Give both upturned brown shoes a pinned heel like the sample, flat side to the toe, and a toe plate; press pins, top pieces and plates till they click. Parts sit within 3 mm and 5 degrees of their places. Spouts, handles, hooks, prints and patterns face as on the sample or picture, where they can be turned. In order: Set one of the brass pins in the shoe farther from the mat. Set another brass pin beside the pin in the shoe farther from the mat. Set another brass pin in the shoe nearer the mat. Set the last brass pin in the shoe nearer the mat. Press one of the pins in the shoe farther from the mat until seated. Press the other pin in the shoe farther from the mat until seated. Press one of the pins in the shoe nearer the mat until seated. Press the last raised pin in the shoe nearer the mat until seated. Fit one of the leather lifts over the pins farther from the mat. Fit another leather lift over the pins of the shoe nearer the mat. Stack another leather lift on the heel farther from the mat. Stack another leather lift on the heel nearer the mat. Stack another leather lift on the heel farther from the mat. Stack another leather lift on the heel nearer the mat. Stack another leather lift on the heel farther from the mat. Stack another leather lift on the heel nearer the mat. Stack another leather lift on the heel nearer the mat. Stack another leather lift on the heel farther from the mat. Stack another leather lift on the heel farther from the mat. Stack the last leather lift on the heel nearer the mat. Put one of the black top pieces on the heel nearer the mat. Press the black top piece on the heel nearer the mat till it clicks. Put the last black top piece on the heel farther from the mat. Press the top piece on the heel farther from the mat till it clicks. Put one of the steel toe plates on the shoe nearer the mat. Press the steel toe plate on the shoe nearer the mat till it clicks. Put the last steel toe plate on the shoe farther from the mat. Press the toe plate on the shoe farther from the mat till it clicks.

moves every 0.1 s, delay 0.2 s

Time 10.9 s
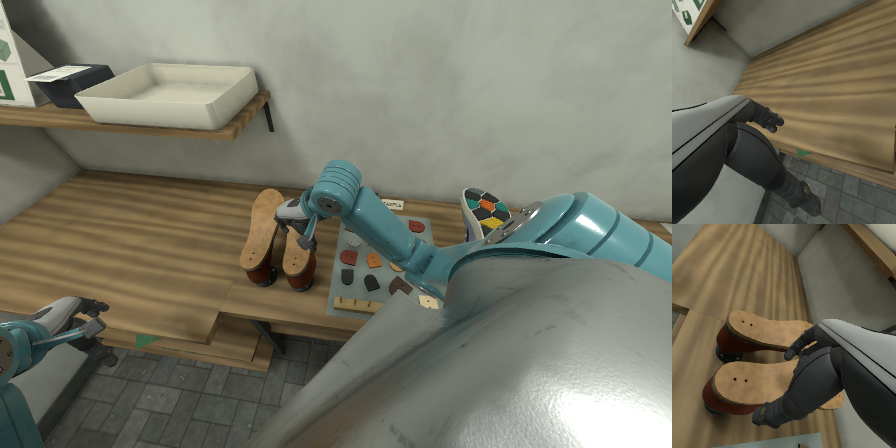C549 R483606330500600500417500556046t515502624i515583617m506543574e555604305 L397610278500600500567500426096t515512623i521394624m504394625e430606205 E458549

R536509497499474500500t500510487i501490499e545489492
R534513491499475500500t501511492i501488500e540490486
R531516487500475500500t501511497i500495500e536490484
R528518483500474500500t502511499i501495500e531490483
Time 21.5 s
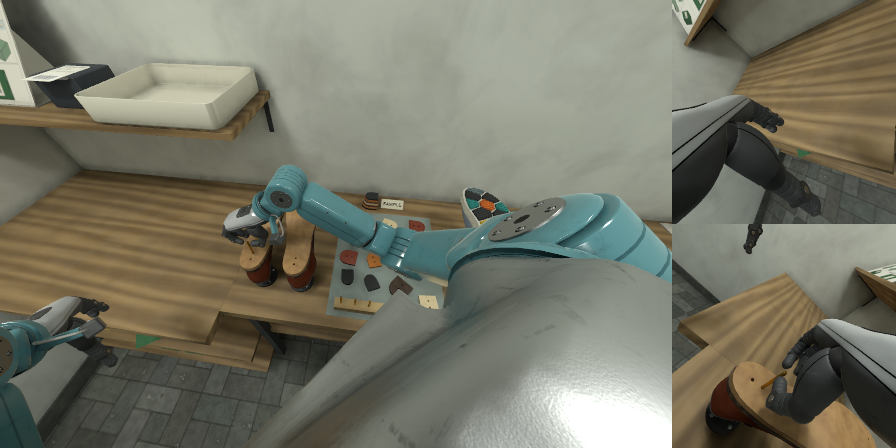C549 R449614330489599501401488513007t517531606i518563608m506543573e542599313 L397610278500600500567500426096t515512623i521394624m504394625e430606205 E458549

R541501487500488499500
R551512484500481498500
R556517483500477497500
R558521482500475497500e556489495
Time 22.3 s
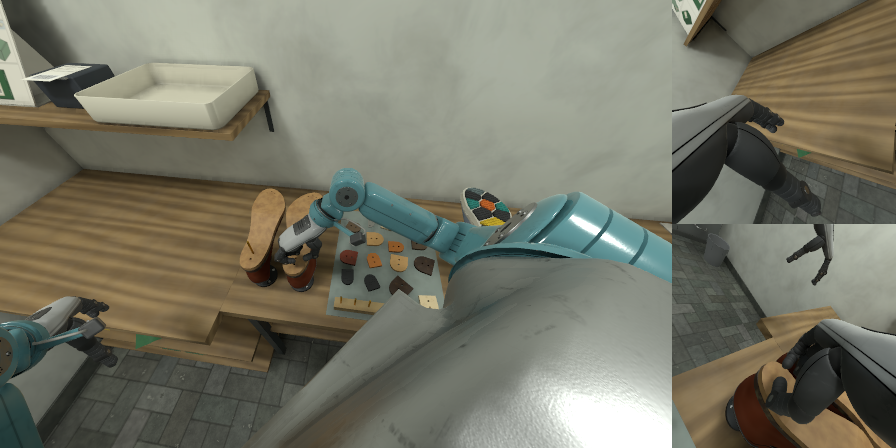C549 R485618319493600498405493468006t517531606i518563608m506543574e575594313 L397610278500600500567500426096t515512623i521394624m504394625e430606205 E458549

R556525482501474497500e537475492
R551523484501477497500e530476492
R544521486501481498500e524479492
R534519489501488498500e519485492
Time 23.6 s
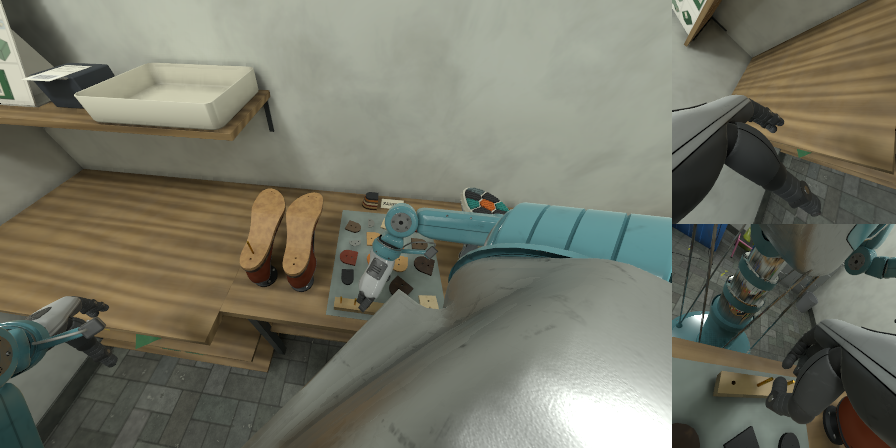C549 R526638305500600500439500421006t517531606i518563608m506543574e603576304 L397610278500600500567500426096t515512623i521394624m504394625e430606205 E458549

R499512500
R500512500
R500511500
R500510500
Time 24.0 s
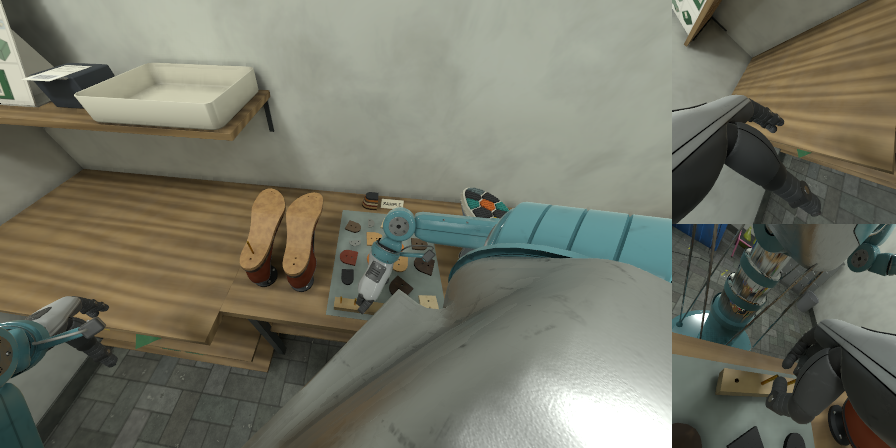C549 R526642305500600500439500421006t517531606i518563608m506543574e602578303 L397610278500600500567500426096t515512623i521394624m504394625e430606205 E458549

R499507500
R500505501
hold
hold
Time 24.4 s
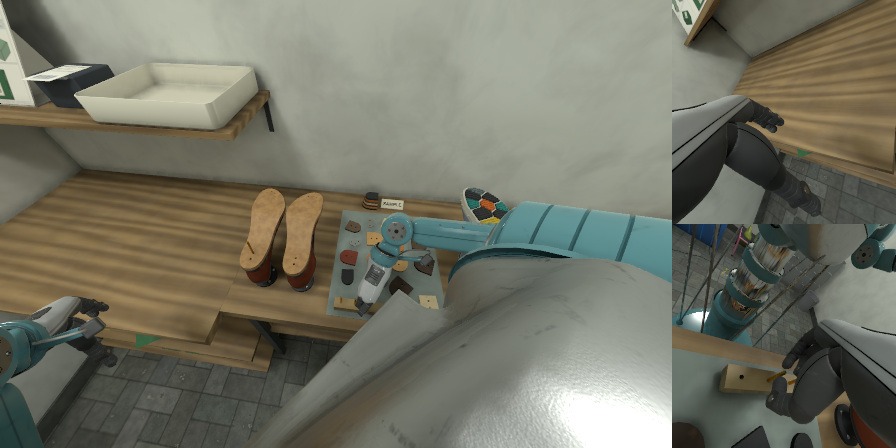C549 R525645305500600500439500421006t517531606i518563608m506543574e602580303 L397610278500600500567500426096t515512623i521394624m504394625e430606205 E458549

hold
Rt500505500i500495500
R499500500
Ri500495500
Ri501495500
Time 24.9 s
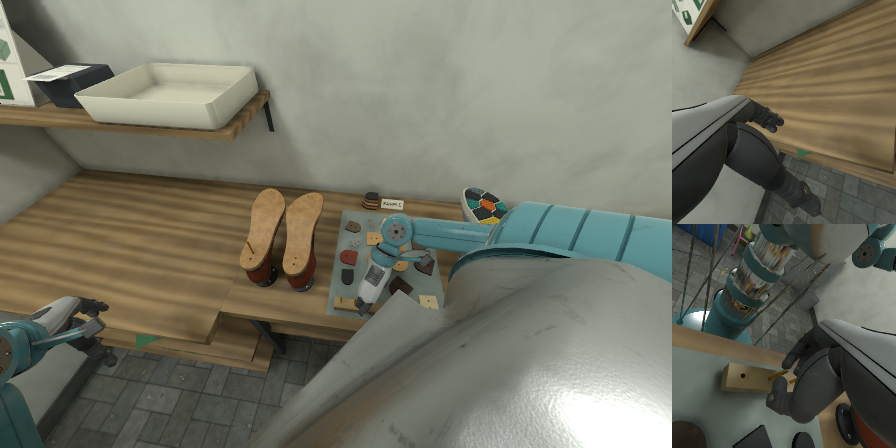C549 R526646306500600500439500421003t517533606i518560608m506543574e602580303 L397610278500600500567500426096t515512623i521394624m504394625e430606205 E458549

Ri501495500
Rt500501500i501494499
R500498500t500502500
R500497500t501500500i500499499
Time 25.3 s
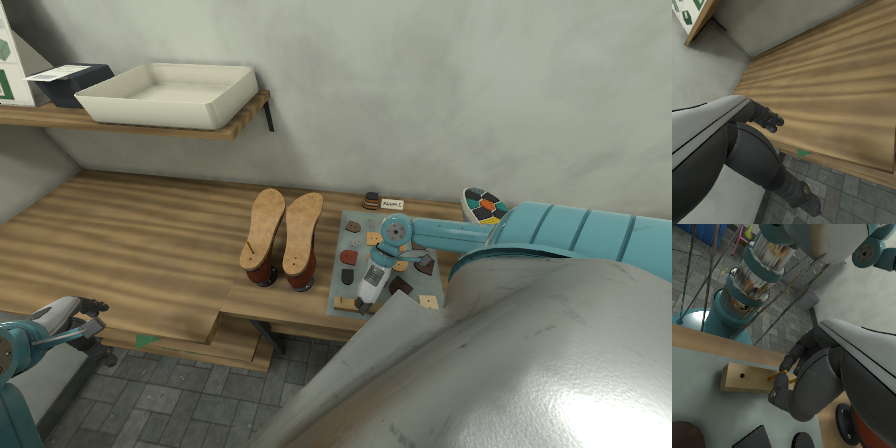C549 R525646306500600500439500421000t517536606i519555608m506543574e601580303 L397610278500600500567500426096t515512623i521394624m504394625e430606205 E458549

R500494500t501501498i500498498m500500497
R500491500
R500488500t500503499i500497499m500500497
R499484500m500500497
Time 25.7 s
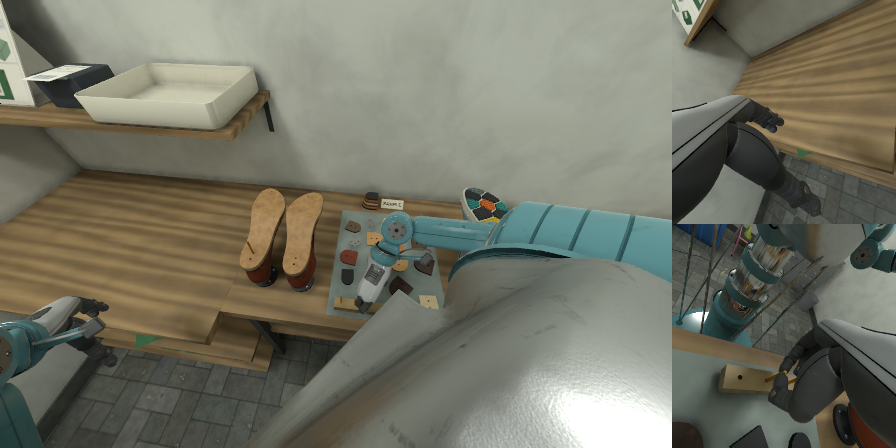C549 R525644305500600500439500421000t518536606i519553608m506543572e602580303 L397610278500600500567500426096t515512623i521394624m504394625e430606205 E458549

R493477504m500500497
R485472509499502500500m500500497
R475468514499509500500m500500497
R467466518499515501500
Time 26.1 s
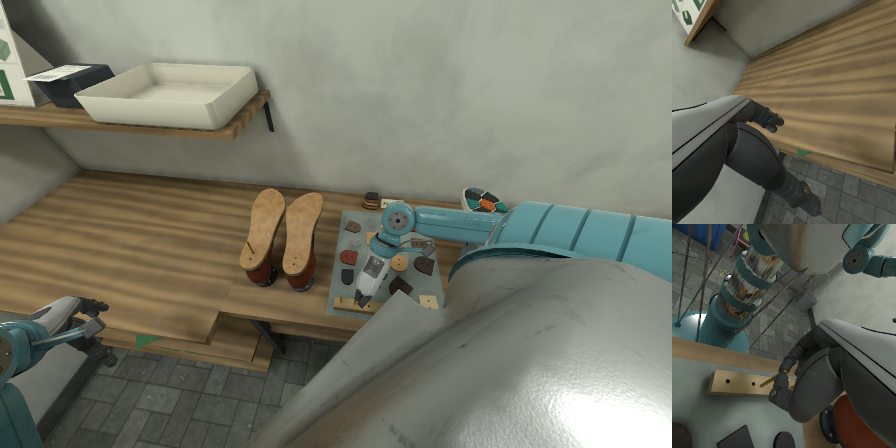C549 R523635307500600500438500421000t518537606i519553608m506543569e602577306 L397610278500600500567500426096t515512623i521394624m504394625e430606205 E458549

R464465520498519502500
R463465520498520502500
R462466520499521502500e473512514
R460468519499521502500
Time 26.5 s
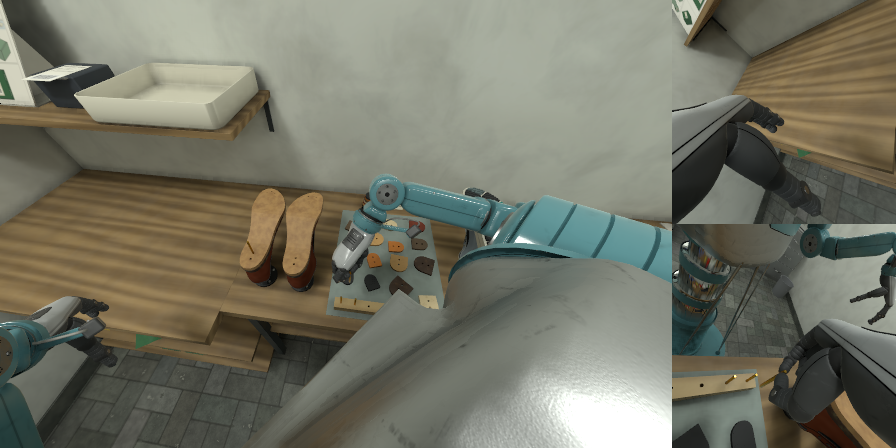C549 R507618316498600498420497440000t518537606i519553608m507543566e593580314 L397610278500600500567500426096t515512623i521394624m504394625e430606205 E458549

R456472517499521502500
R452478515499521502500
R449486511500521502500
R447494508500521502500
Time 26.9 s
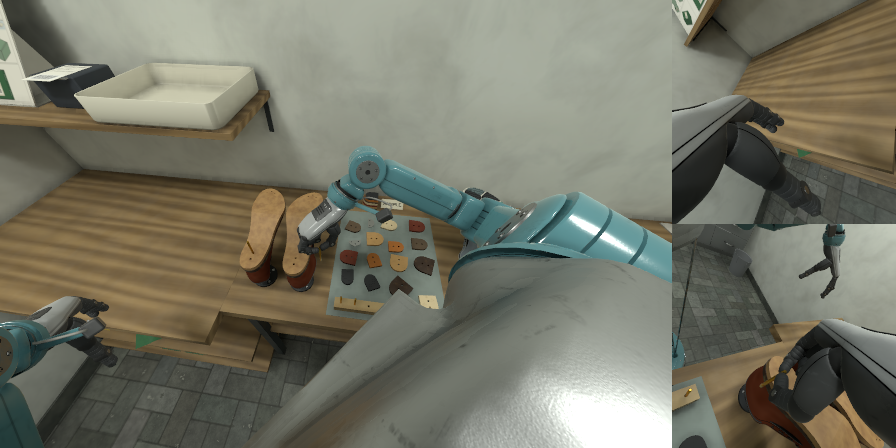C549 R491607322496600498407495464000t518537606i519553608m507543566e582584319 L397610278500600500567500426096t515512623i521394624m504394625e430606205 E458549

R446501504500521503500
R447507502500520503500e452519491
R450510500500518502500
R456512500501515502500
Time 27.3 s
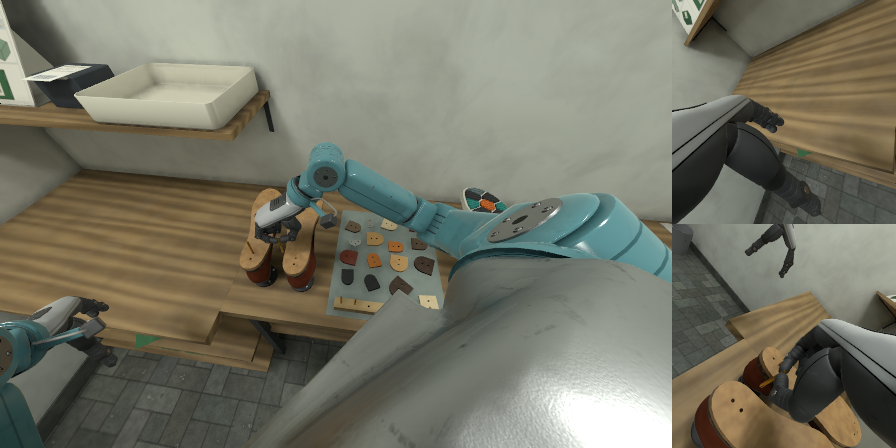C549 R468605326492600499400492495000t518537606i519553608m507543566e561590322 L397610278500600500567500426096t515512623i521394624m504394625e430606205 E458549

R466512500501509502500
R477511499
R489508500501501500500
R497504500
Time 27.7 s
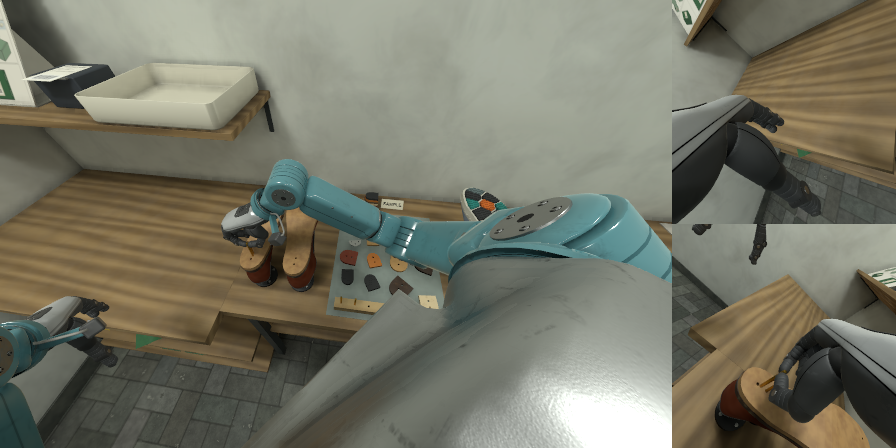C549 R450610326490600501401490512000t518537606i519553608m507543566e544596318 L397610278500600500567500426096t515512623i521394624m504394625e430606205 E458549

hold
hold
R501501500
R500503501499500499500
R500505502498500499500
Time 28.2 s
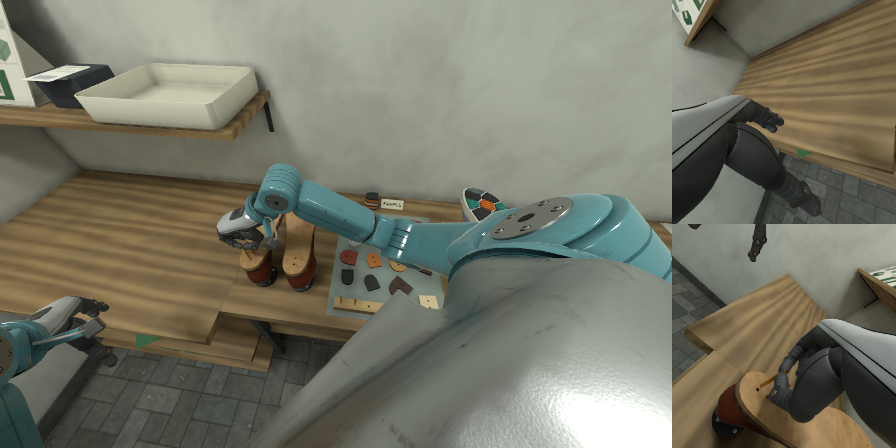C549 R449611326490600501401490513000t518537606i519553608m507543566e542596317 L397610278500600500567500426096t515512623i521394624m504394625e430606205 E458549

R499505501
R500505501
R500505500
R500505500
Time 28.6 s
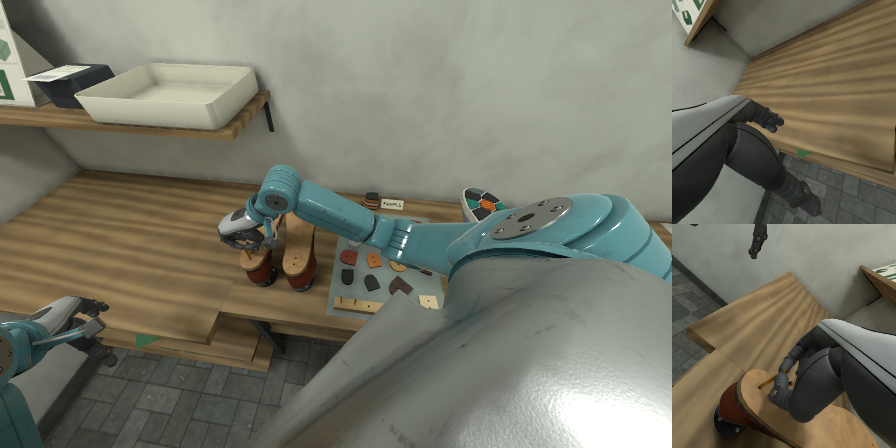C549 R448613326491600500401491513000t518537606i519553608m507543566e542596317 L397610278500600500567500426096t515512623i521394624m504394625e430606205 E458549

R500504500
R500504500
hold
R500500500
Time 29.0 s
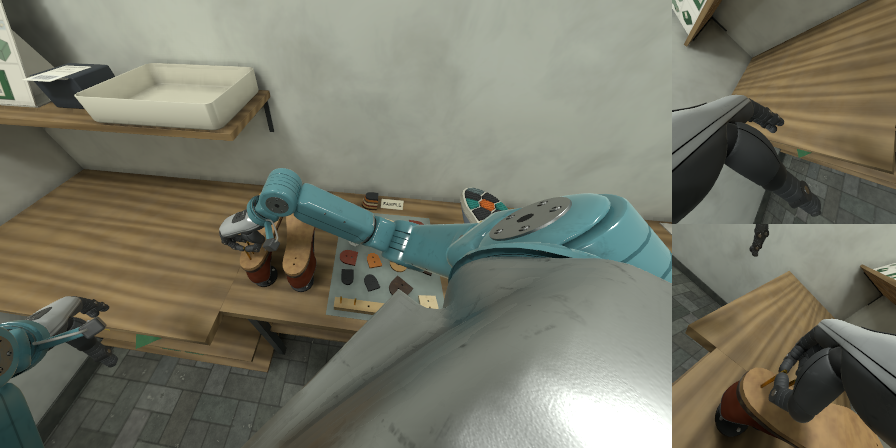C549 R448615326491600500401491513000t518537606i519553608m507543566e542597317 L397610278500600500567500426096t515512623i521394624m504394625e430606205 E458549

hold
hold
hold
hold
hold
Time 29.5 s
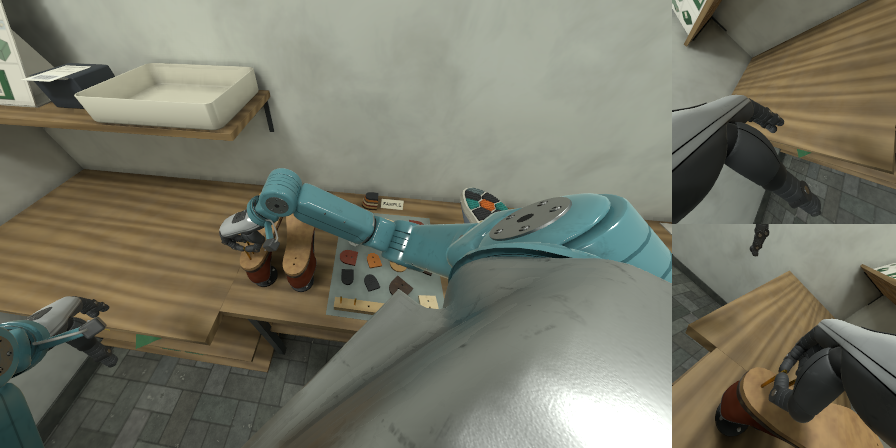C549 R448615326491600500401491513000t518537606i519553608m507543566e542597317 L397610278500600500567500426096t515512623i521394624m504394625e430606205 E458549

Rt500502499m500501500
Rt500501500i500499500m500501500
Rt500499500i500501500m500499500
Rm500499500
Rt500498500i500502500
Rt500497500i500503500
Rt500495500i499505499
Rt500495500i499508499m500500504
Rt500498501i499506500m500500506
Rm500500506
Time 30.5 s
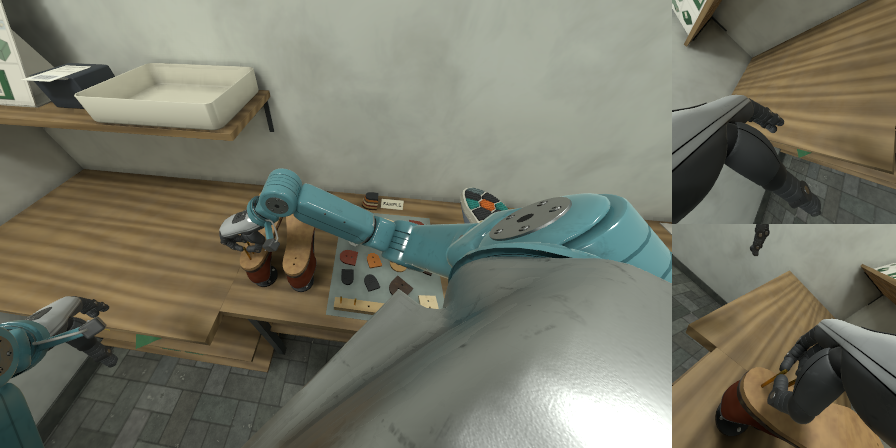C549 R448615326491600500401491513003t517532606i518558608m507543566e542597317 L397610278500600500567500426096t515512623i521394624m504394625e430606205 E458549

hold
R500497500m500500502
R501494500
R504488499m500501501
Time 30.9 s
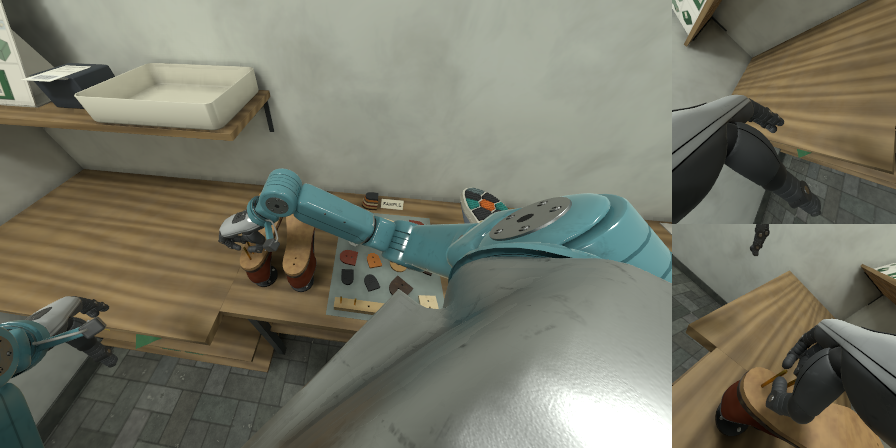C549 R448615326491600500401491513006t517531607i518563608m507543573e542597317 L397610278500600500567500426096t515512623i521394624m504394625e430606205 E458549

R510482497
R524485493500496499500
R540495488500491499500
R550507486500487498500
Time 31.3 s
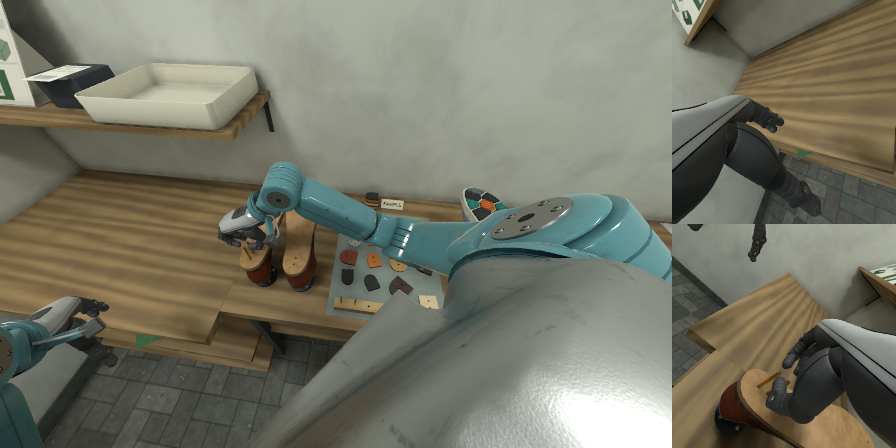C549 R451610326491600500401491513007t517531607i518563608m507544574e543596318 L397610278500600500567500426096t515512623i521394624m504394625e430606205 E458549

R553515485500484498500
R553522485500482498500
R552526485500482497500
R551527486500482497500e552482490
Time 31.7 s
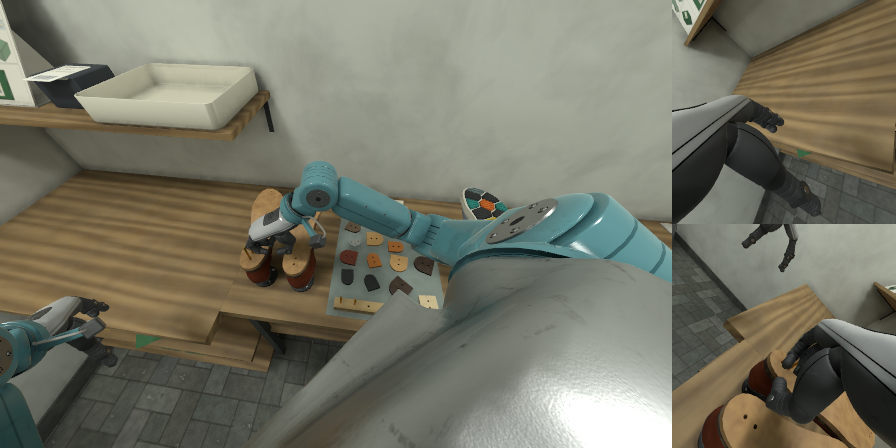C549 R470611320493600499400493495007t517531607i518563608m507544574e562594318 L397610278500600500567500426096t515512623i521394624m504394625e430606205 E458549

R551527486500482498500e549478489
R550528486501482498500e545474490
R548528486501483497500
R542525488501486498500
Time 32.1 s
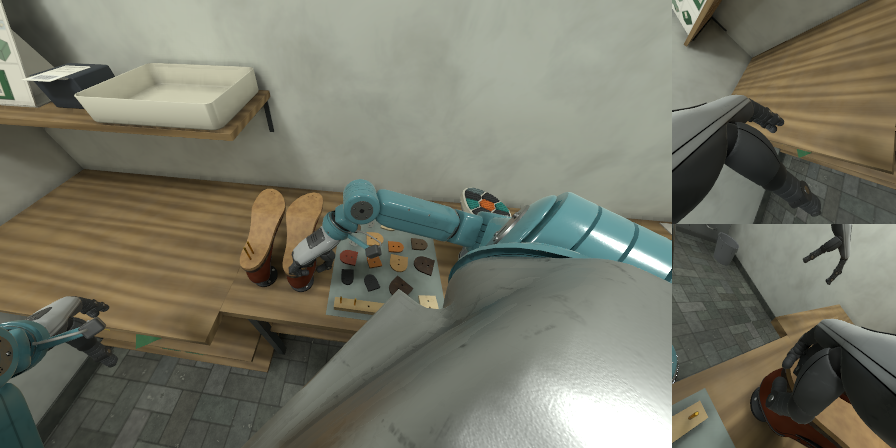C549 R493622313497600499405496469007t517531607i518563608m507544574e586586314 L397610278500600500567500426096t515512623i521394624m504394625e430606205 E458549

R535522490500489499500
R527519492500493499500
R519515495500496499500
R510509497
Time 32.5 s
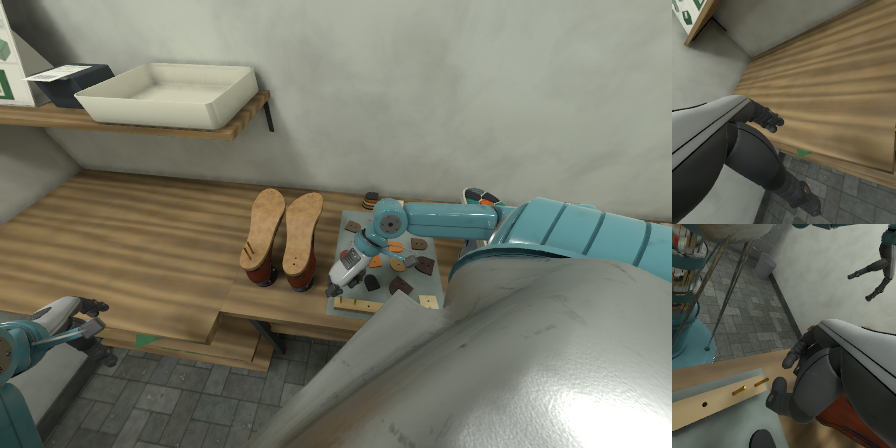C549 R511633308499600499414499449007t517531607i518563608m507544574e600574311 L397610278500600500567500426096t515512623i521394624m504394625e430606205 E458549

hold
hold
hold
hold
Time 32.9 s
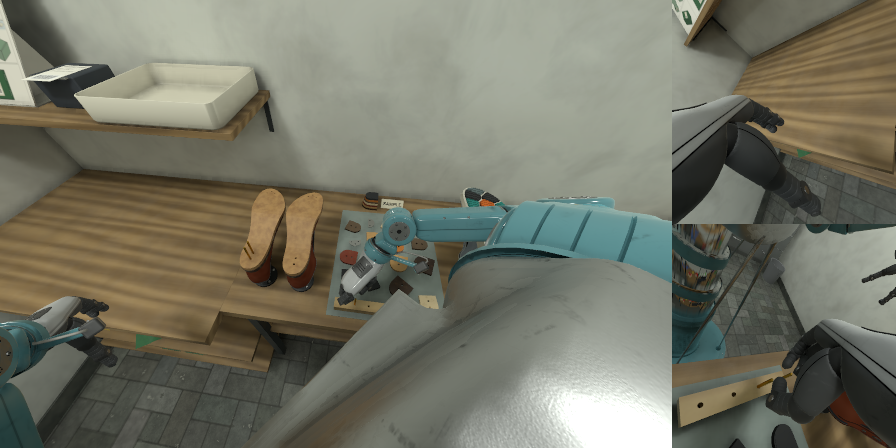C549 R516638307500600499416499446007t517531607i518563608m507544574e603571310 L397610278500600500567500426096t515512623i521394624m504394625e430606205 E458549

hold
R499500501
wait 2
R500505500501500500500
R500509500
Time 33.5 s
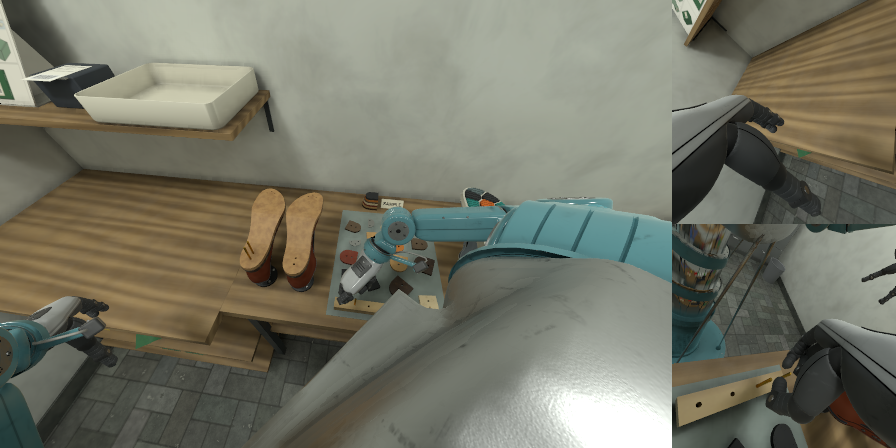C549 R516638307500600499416500446007t517531607i518563608m507544574e602572310 L397610278500600500567500426096t515512623i521394624m504394625e430606205 E458549

R500512500
R501513500
R500512501
R500510500
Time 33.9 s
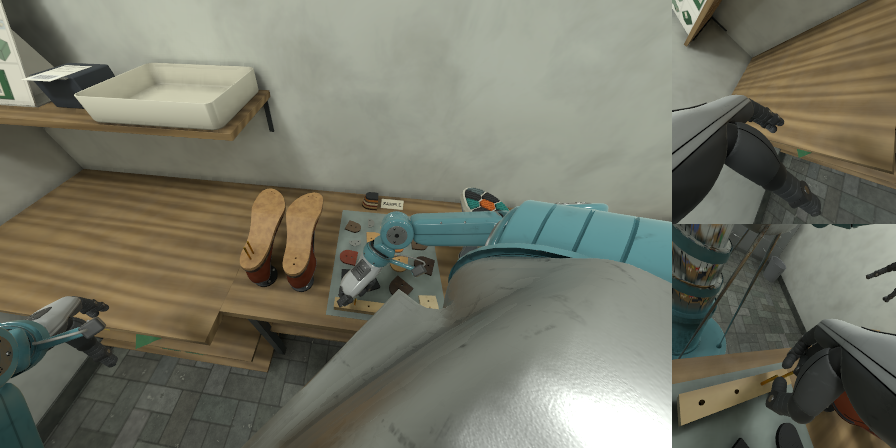C549 R516642307500600500416500446007t517531607i518563608m507544574e602574308 L397610278500600500567500426096t515512623i521394624m504394625e430606205 E458549

R500507500
R500504500
R500502500
hold
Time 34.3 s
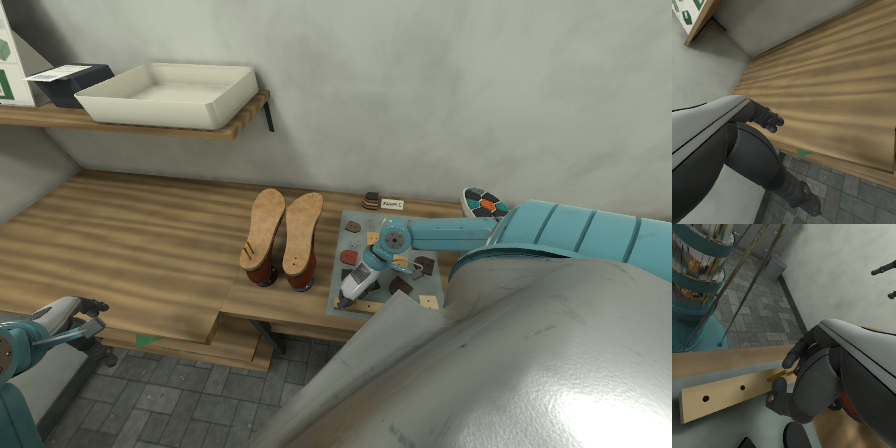C549 R516645307500600500416500446007t517531607i518563608m507544574e601576308 L397610278500600500567500426096t515512623i521394624m504394625e430606205 E458549

hold
Rt500503500i500497500
Rt500505500i500495500
hold
Ri501495500
Ri501495500
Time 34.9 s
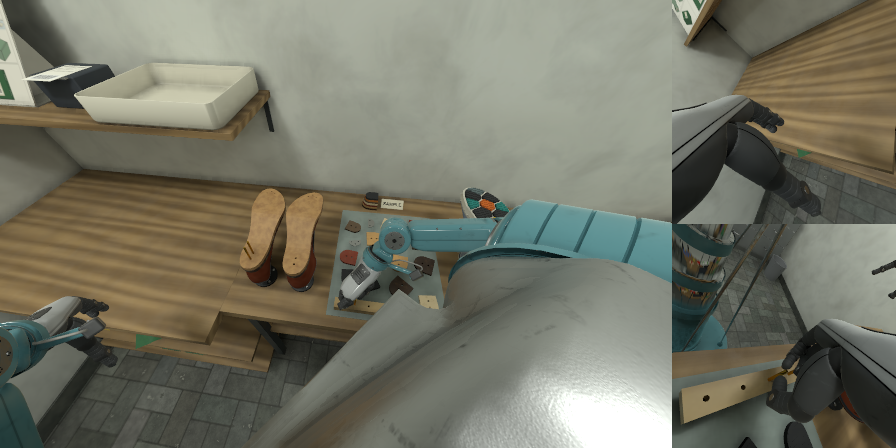C549 R516646307500600500416500446003t517534607i518560608m507544574e601576307 L397610278500600500567500426096t515512623i521394624m504394625e430606205 E458549

Rt500501500i501495500
R500499500t500502500i500495500
R500497500t500498499i500499499
R500494500t500501498i500498498m500500499
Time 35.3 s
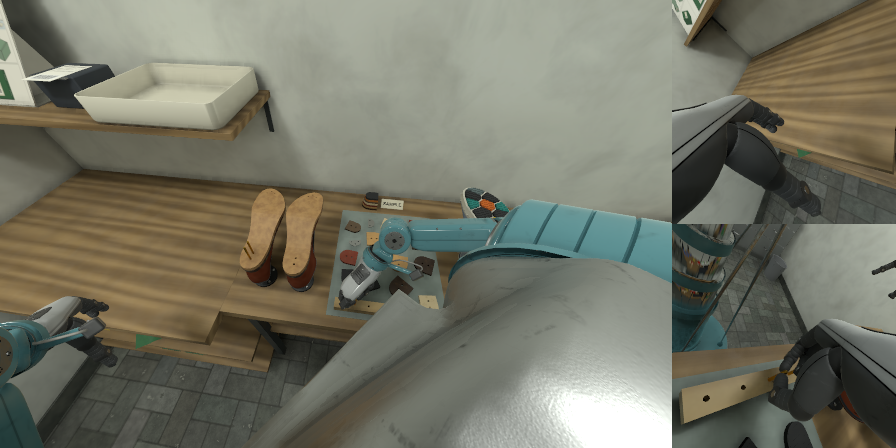C549 R516646307500600500416500446000t517536607i519555608m507544574e601576307 L397610278500600500567500426096t515512623i521394624m504394625e430606205 E458549

R500491500t501502498m500500497
R500487500
R499484501i501498499m500500497
R495478503m500500497
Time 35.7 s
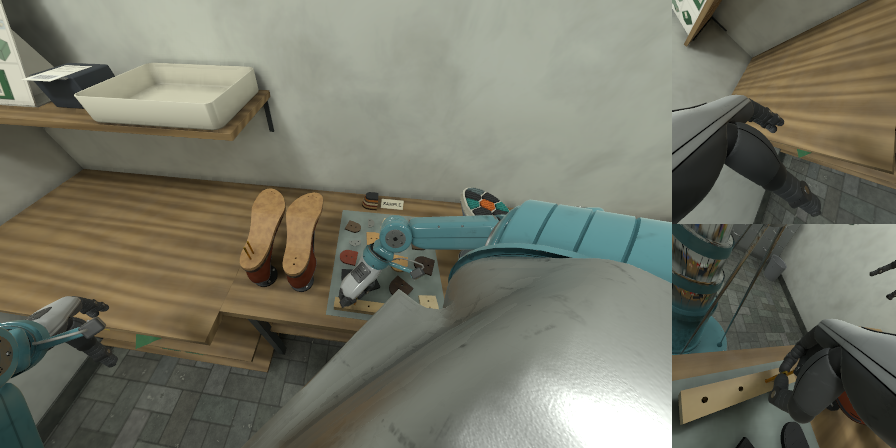C549 R516643307500600500416500446000t517536606i519553607m507544572e602574309 L397610278500600500567500426096t515512623i521394624m504394625e430606205 E458549

R490472506t500502499m500500497
R482467509i500498499m500500497
R476464512500501500500
R476466512499505500500m500500498
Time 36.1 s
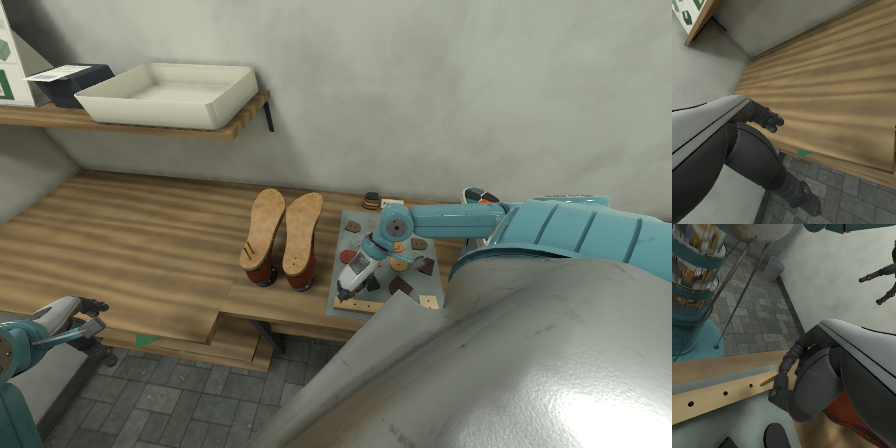C549 R514634308500600500416500446000t518536606i520553607m507544569e601571312 L397610278500600500567500426096t515512623i521394624m504394625e430606205 E458549

R478471511499510501500e486510507
R476473512499517502500
R472473515499524503500
R466477518499528504500
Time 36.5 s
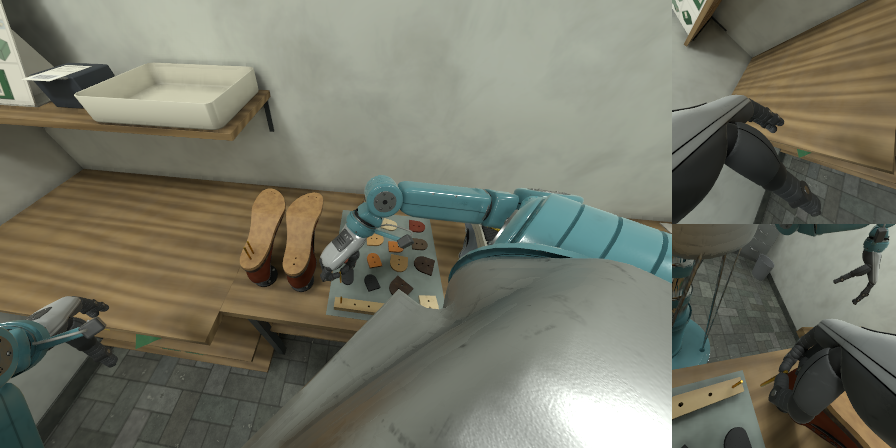C549 R504619313500600500412499453000t518537606i519553607m507544566e595574317 L397610278500600500567500426096t515512623i521394624m504394625e430606205 E458549

R461483519499528504500
R463491518500526504500
R468498516500522504500
R475504512500514503500
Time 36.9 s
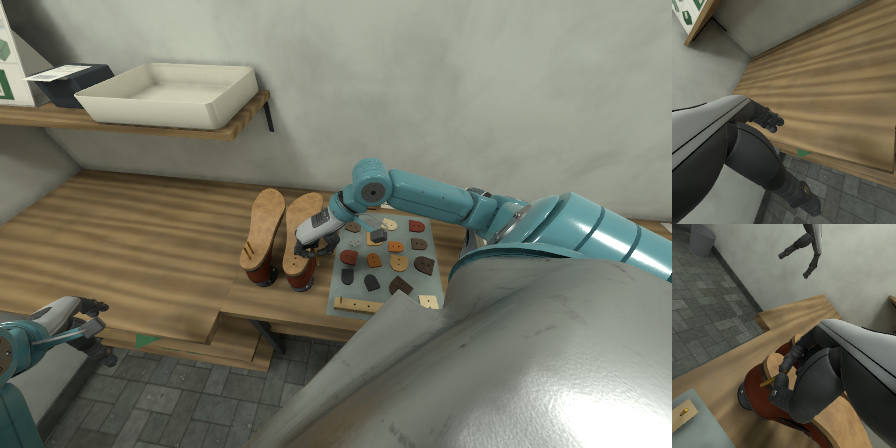C549 R488609322494600499400494494000t518537606i519553607m507544566e581584319 L397610278500600500567500426096t515512623i521394624m504394625e430606205 E458549

R483507508501507501500
R491505505501503500500
hold
hold
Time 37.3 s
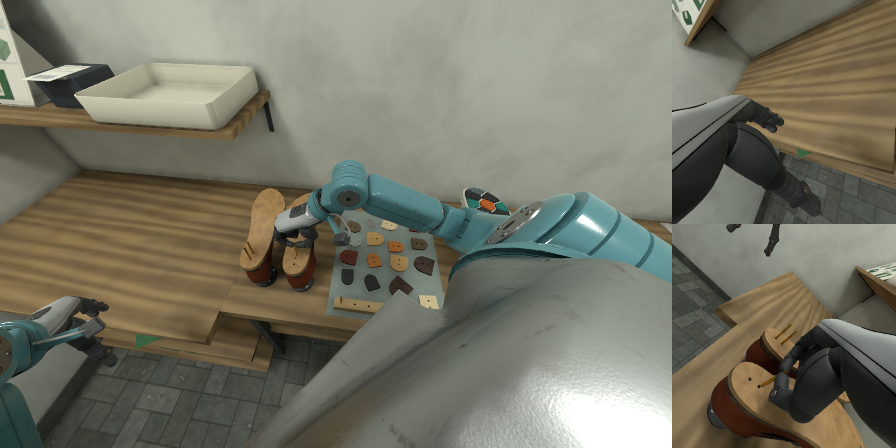C549 R478611326491600501401491513000t518537606i519553607m507544566e573590318 L397610278500600500567500426096t515512623i521394624m504394625e430606205 E458549

hold
R500501500500500500500
R499503500499500498500
R498505500
